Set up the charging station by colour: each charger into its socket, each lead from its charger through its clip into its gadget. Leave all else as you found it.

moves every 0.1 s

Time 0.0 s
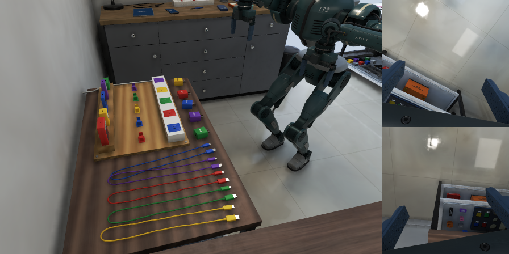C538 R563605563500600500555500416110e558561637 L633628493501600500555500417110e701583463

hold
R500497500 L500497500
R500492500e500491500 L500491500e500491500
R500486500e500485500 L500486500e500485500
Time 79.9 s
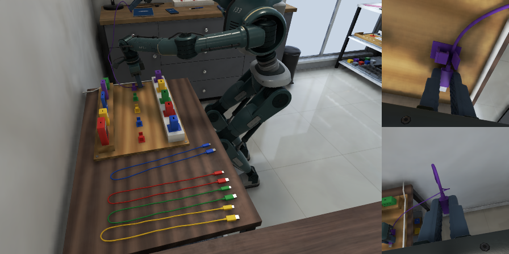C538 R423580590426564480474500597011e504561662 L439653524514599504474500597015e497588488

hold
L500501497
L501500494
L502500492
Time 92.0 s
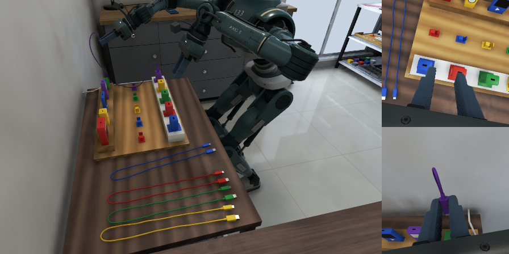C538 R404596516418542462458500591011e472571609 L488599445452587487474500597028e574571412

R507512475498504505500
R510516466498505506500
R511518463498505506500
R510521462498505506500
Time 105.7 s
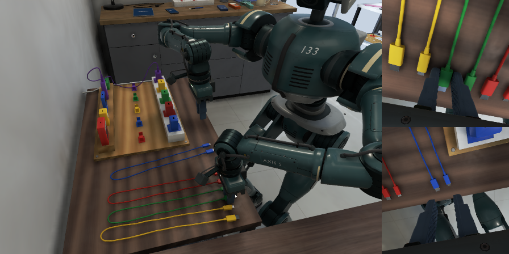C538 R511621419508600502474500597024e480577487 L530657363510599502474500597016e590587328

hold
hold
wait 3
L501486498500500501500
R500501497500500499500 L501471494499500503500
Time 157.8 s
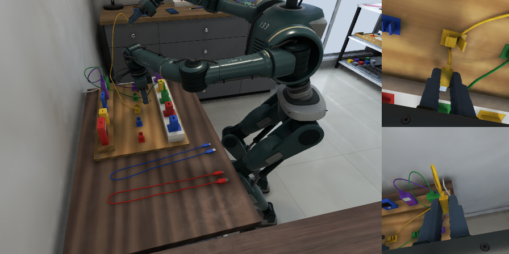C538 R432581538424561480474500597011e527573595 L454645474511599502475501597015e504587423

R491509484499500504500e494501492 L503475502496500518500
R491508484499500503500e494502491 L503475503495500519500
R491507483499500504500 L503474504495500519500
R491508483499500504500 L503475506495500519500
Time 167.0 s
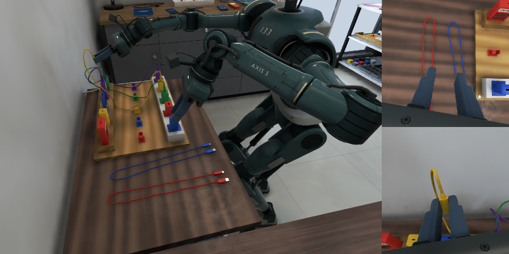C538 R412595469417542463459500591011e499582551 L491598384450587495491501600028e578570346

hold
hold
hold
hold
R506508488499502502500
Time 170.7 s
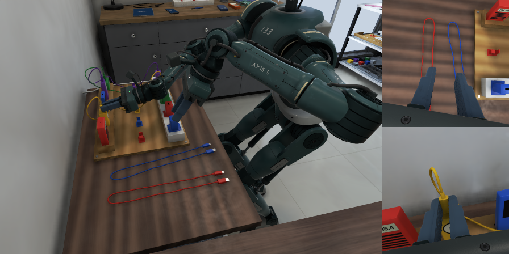C538 R419630440406522474474501597011e505606520 L491598384450587495491501600028e578569346

R499519500
hold
hold
R499510500500500497500
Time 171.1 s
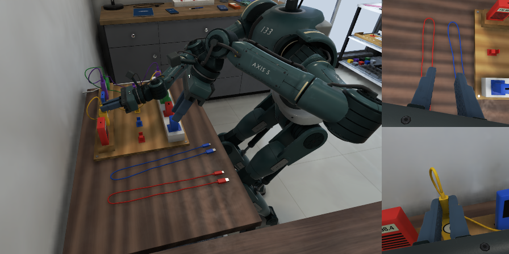C538 R419630440406522475474501597011e506606520 L491598384450587495491501600028e578569346

R499503500500500500516
R499501500
hold
hold
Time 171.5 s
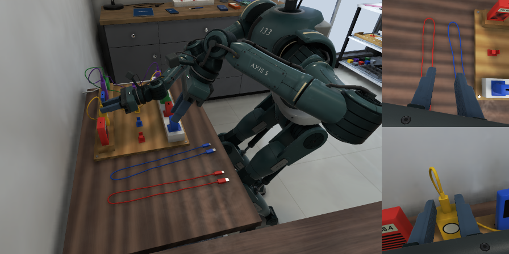C538 R419630440406522475474501597027e505607520 L491598384450587495491501600028e578570346

R502500500500500500497
R512501503
R524500506500500499500
R531493509500501496500
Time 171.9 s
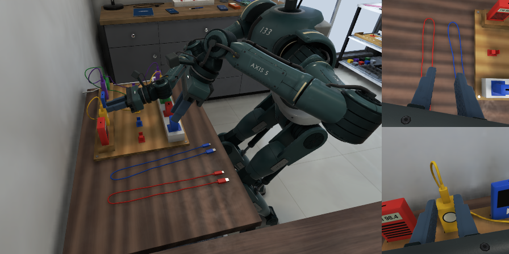C538 R425630442406523475474501597024e505608524 L491598384450587495491501600028e578569346

R533484509501502491500
R529474507502503486500
R524467506503504483500
R520464506503504482500
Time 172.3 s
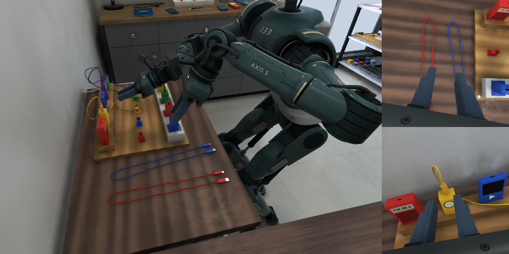C538 R437618445411542480479502598024e503603530 L491598384450587495491501600028e578569346

R520464506503504482500
R520464509503504482500
R520465512503504482500
R520467516503504482500
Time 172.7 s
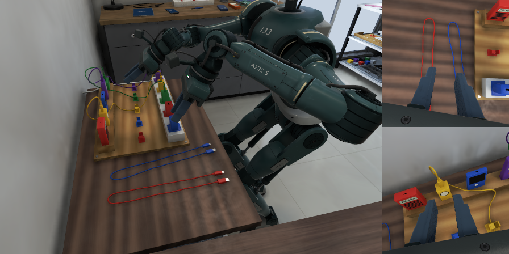C538 R445604450424564487485502599024e500593528 L491598384450587495491501600028e578569346

R519470519503505481500
R516476518503505481500
R512483514502504483500
R507491508501503490500
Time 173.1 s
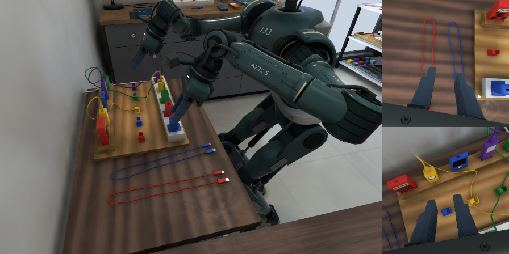C538 R451594457442581494492501600024e499584526 L491598384450587495491501600028e578569346

R502497503501501496500
hold
hold
B500500501
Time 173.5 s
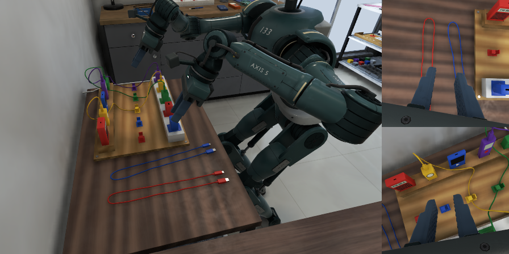C538 R451594457443582495492501600024e499583525 L491598384450587495491501600028e578569346

B500504511
B499511528
B498518546
B497521554
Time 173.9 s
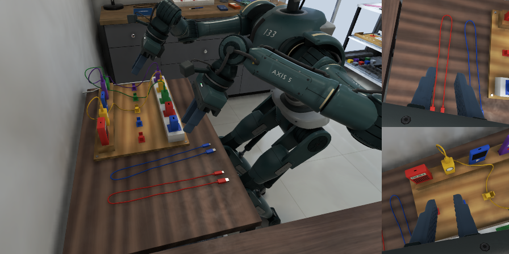C538 R455594439444582489483501598024e497583515 L501598370451587490482501598028e588569341

B497520551
B498515538
B499507519
hold
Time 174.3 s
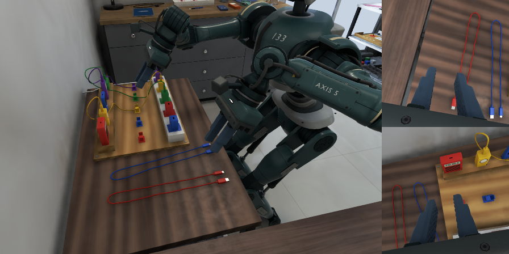C538 R461594421445582485474500596024e495583497 L513598356452587486473500596028e606570335

hold
hold
hold
hold
R500500500
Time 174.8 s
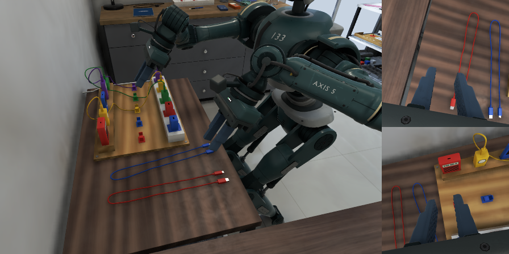C538 R461594422445582484474501597024e495583498 L513598357452587486473501596028e605569336

hold
hold
R512503514502500494500 L501510513502499495500
R524507528503500488500e494499520 L502520528503498490500
R532509538504500485500e491492533 L503527539504498488500
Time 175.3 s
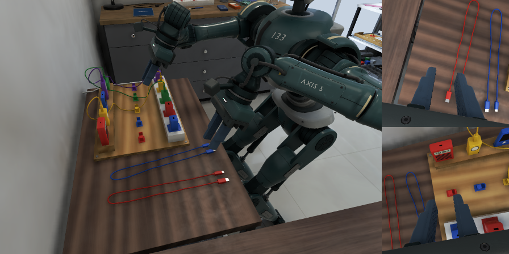C538 R467596429454588487474501597024e494583501 L513603364460591488471500596028e601567336

R536510542504500484500e491488540 L504530543504498488500
R539513544504500483500e492487543 L504532544505498488500
R539514544504500483500e495487544 L503531545505498488500
R538520543505500484500 L504532545504497487500
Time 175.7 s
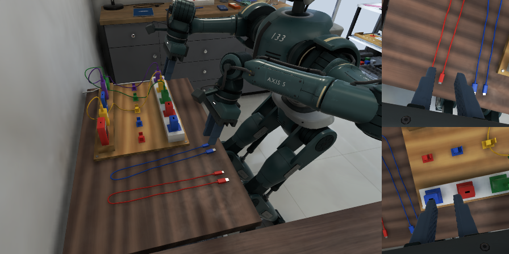C538 R482601447474596492474501597024e491578519 L515616383477597493468499595028e586561338

R536526540505500484500 L504531544504497488500
R533536537505500483500 L504532544505498488500
R529539534504500483500 L503532544505498488500
R524535527504500484500e504468539 L503534542504498488500e455504521
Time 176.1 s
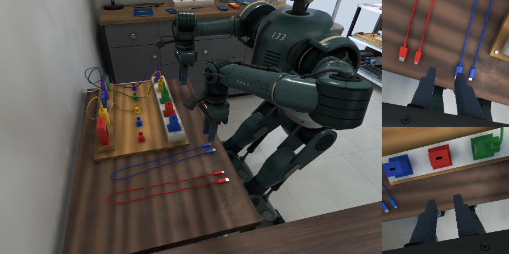C538 R495616462497600498474501596024e492588531 L516630402495600498464500593028e567560344

R517527519504500485500e503459531 L504536537504498488500e460508521
R509514512503502490500 L504533525504498490500e471512516
L503528513504498492500e484513508
R500500500500500499500 L502516505e494509502
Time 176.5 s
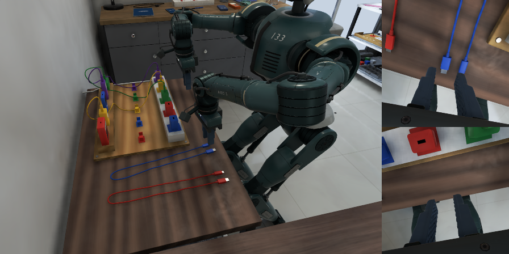C538 R498621466508600502475500597024e492578539 L517643411509599504462500592028e554564351

R500499500 L501506501501500499500
hold
hold
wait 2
L500499500
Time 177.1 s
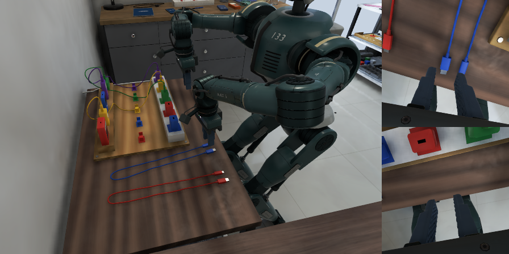C538 R499621466508600502475500597024e492578540 L517644411509599504462500592028e553565351

L499499501
hold
hold
hold
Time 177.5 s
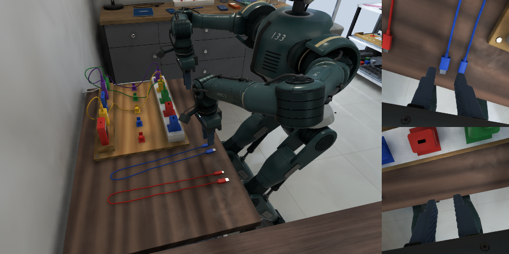C538 R498621466508600502475500597024e492578540 L517643411509599504462500592028e553565351

L502512500500499499497
L504524501500498499497
L504528501
L503524500500499500500
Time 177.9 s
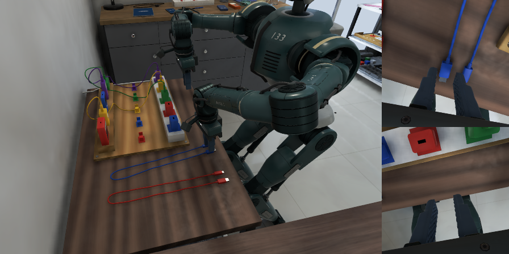C538 R498621466508600502475500597024e492578540 L518651411510599504460500592025e552569351

L502518500
L502513501
L501509501
L500506500
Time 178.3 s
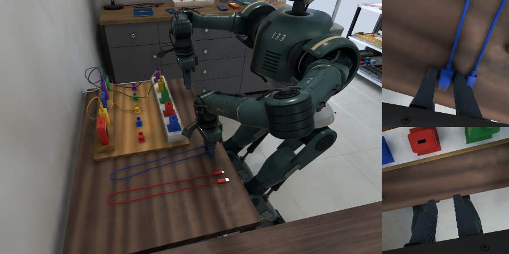C538 R499621466508600502475500597024e492578540 L519657412510599504460500592025e551572352

hold
hold
L500503500500500500475
hold
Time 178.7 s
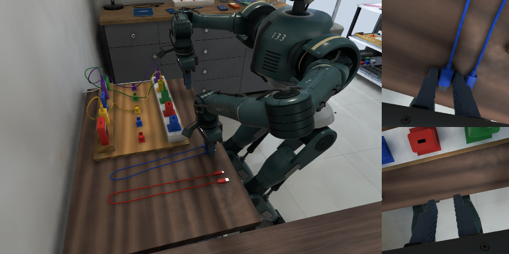C538 R499621466508600502475500597024e492578540 L519657412510599504460500592022e550572352

hold
hold
hold
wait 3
L500487498500501502500e504489499
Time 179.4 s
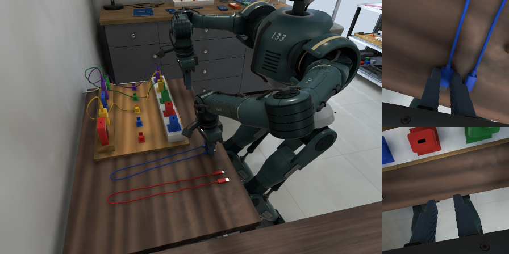C538 R499621466508600502475500597024e492578540 L519657412510599504460500592015e550572352

R500501498 L500471494499503503500
R503504485501498498500 L501460483498504504500
R506508470502497496500 L502460471498504504500
R508513458502496495500 L503466461499503504500
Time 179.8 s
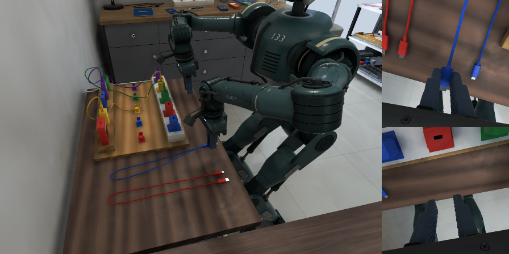C538 R500623458512599504472499596024e491579533 L520641403504600502465500594015e559565347

R509515454501496496500 L503471457499503504500
R510516452501496496500 L503473454498504504500e544496482
R511515452501497496500 L503475453498504504500e544498485
R510515451501497496500 L503475453498503504500
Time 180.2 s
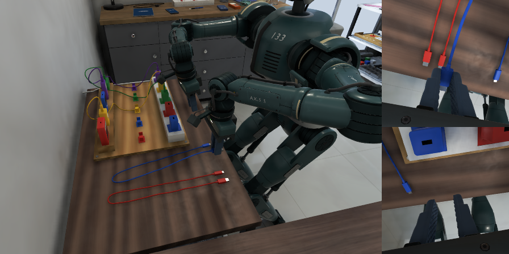C538 R505630438518598507467499594024e492582512 L521630384498600500470499595015e578563339

R510517452501496496500 L503476455498503504500
R511519454501496496500 L502480462498503504500
R511523458501497496500e518509454 L502485472498503503500
R510525472501497496500e515510469 L501492484
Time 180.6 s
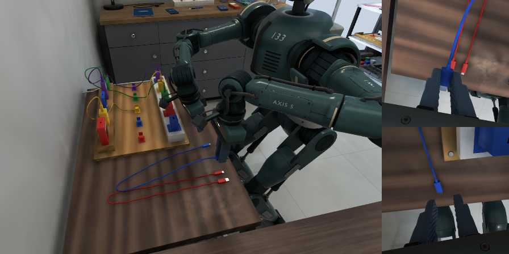C538 R510638419524596511462499592024e498586491 L522622369492600498474500597015e592566336

R508524487501497497500e509510486 L500497495499501501500
R504516497 L500500500
hold
hold
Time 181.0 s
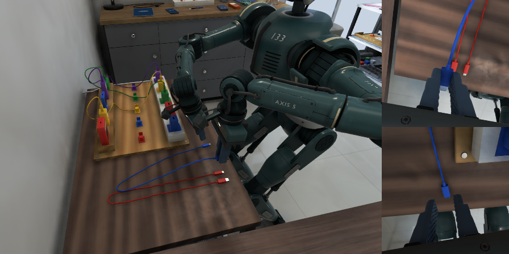C538 R511643418526596512460499591024e501589487 L522622369492600497474500597015e593567336

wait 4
L500501500
hold
hold
hold
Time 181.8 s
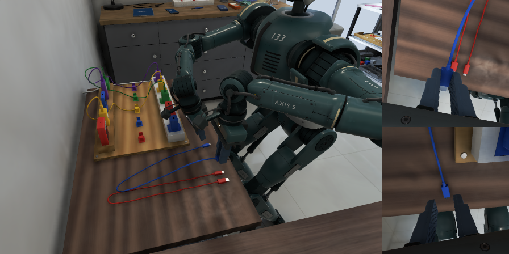C538 R511643418526596512460500592024e501589487 L522622369492600497474500597015e593567336

R505512502500500499497
R510523504
R510527504
R507522503
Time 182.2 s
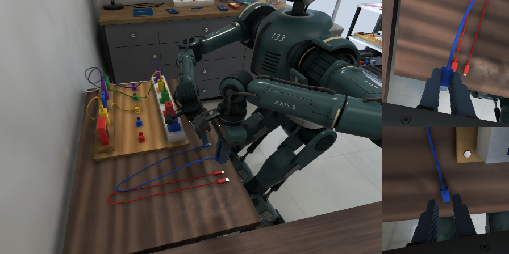C538 R514651419526596512460500592021e501594488 L522622369492600497474500597015e593567336

R505517502
R504512502
R502508501
R501506500
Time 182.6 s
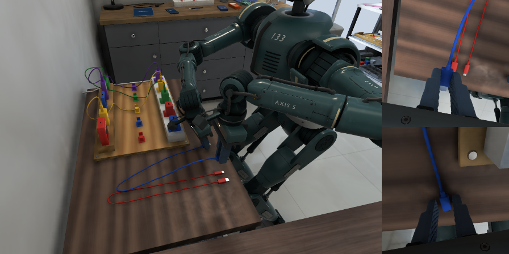C538 R516656420526596512460500591021e501597489 L522622369492600497474500597015e593567336

R500504500
R500502500499500500479
hold
hold
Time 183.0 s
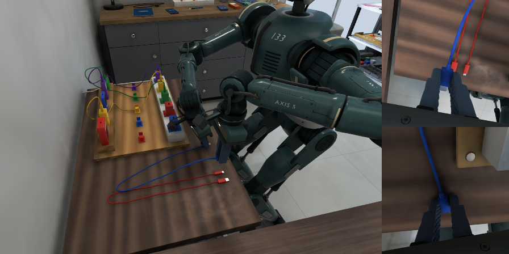C538 R516657420526596511460500592012e501597489 L522622369492600497474500597015e593567336

hold
L500500500
hold
hold
hold
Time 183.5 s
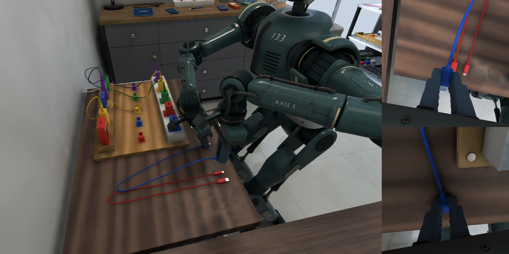C538 R516657420526596511460500592011e501597489 L522622369492600497474500597015e593567336

R499485498499500501500 L491491506500500502500
R497467498498500504500 L481481512499499504500
R493452501497501507500e491471506 L475473517499499505500
R490447504497502509500e490465510 L472470518499499505500
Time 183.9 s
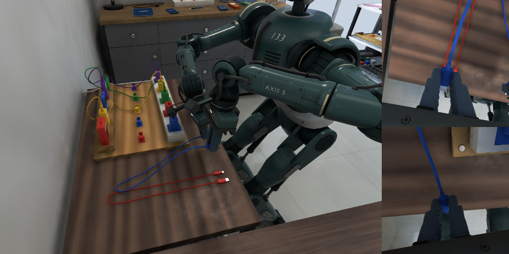C538 R514642420519598508461500592011e499591490 L515614374487599496473500596015e587563337

R485448510497502510500 L471469519499499505500e474477511
R480451517496501511500 L471469520499499505500
R474457525496501511500 L471469520498499505500
R471461528496502510500 L471469519498500505500
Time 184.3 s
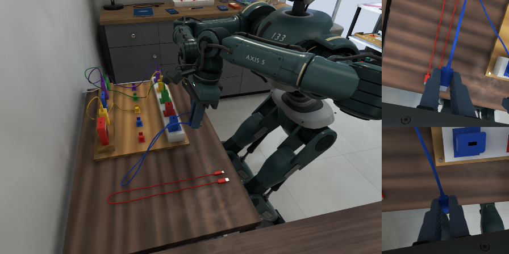C538 R504623428504600502463500593011e494577500 L502601382480598493472501596015e576553342

R469464530497502510500 L471469519499500506500
R468465531497502510500 L471469519499499506500
R468466532497501511500 L471469519499499505500e478480520
R468466532497501511500 L471470519499499505500e479480522
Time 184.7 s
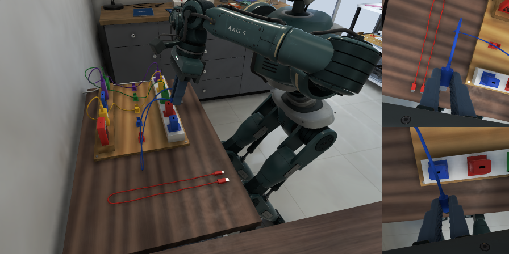C538 R493610439491600497465499594011e492569515 L491590389474596492471500596015e566546350

R468465531496502511500 L476475516498499506500
R469466531496502510500 L482481512499499505500
R468466531497502510500e505483534 L490490506499500503500
R468466531497502510500
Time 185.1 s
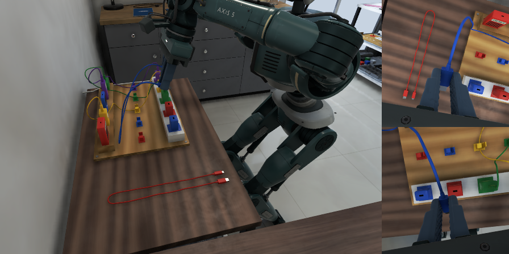C538 R477594454474596491468500595011e492563529 L483581394468594490470501595015e560541356

R468465531496502511500 L500500500500500501500
R470466531496501511500
R475472526497501511500
R481479519497502510500
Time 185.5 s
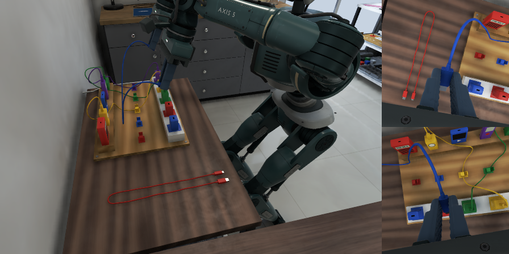C538 R466581465459590487469500595011e495559541 L483581394467594490470500595015e561541356

R489488510498501507500
hold
hold
hold
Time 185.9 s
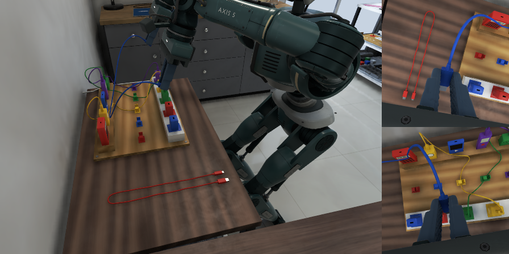C538 R464579467455588486470500595011e496558544 L483581394467594490470500595015e561541356

hold
hold
hold
hold
